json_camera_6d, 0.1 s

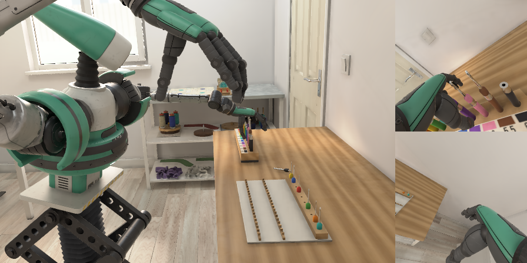R 1 -57 510, 6 96 28, 97 1 -24, 96, tips 15 -12 123, 21 106 124, 4 106 125, -13 107 122, -28 104 102. L 241 3 1495, 36 88 30, -92 39 -2, 79, tips 15 0 124, 24 -94 125, 6 -94 125, -10 -40 66, -21 -39 60. Base. Camera 522, -5 -96 -28
{"right": {"position": [0.001, -0.057, 0.510], "rotation": [0.234, -0.284, 0.930, 0.971, 0.013, -0.240], "gripper": 0.096, "thumb": [0.015, -0.012, 0.123], "index": [0.021, 0.106, 0.124], "middle": [0.004, 0.106, 0.125], "ring": [-0.013, 0.107, 0.122], "little": [-0.028, 0.104, 0.102]}, "left": {"position": [0.241, 0.003, 1.495], "rotation": [0.137, 0.272, -0.952, -0.921, 0.389, -0.022], "gripper": 0.079, "thumb": [0.015, 0.000, 0.124], "index": [0.024, -0.094, 0.125], "middle": [0.006, -0.094, 0.125], "ring": [-0.010, -0.040, 0.066], "little": [-0.021, -0.039, 0.060]}, "base": [0.000, 0.000, 0.000]}

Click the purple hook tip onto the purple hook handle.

{"right": {"position": [0.003, -0.057, 0.511], "rotation": [0.234, -0.283, 0.930, 0.971, 0.014, -0.240], "gripper": 0.096, "thumb": [0.015, -0.012, 0.123], "index": [0.021, 0.106, 0.124], "middle": [0.004, 0.106, 0.125], "ring": [-0.013, 0.107, 0.122], "little": [-0.028, 0.104, 0.102]}, "left": {"position": [0.244, 0.015, 1.502], "rotation": [0.140, 0.271, -0.952, -0.923, 0.383, -0.027], "gripper": 0.079, "thumb": [0.015, 0.000, 0.124], "index": [0.024, -0.093, 0.125], "middle": [0.006, -0.093, 0.125], "ring": [-0.010, -0.040, 0.065], "little": [-0.021, -0.039, 0.059]}, "base": [0.000, 0.000, 0.000]}
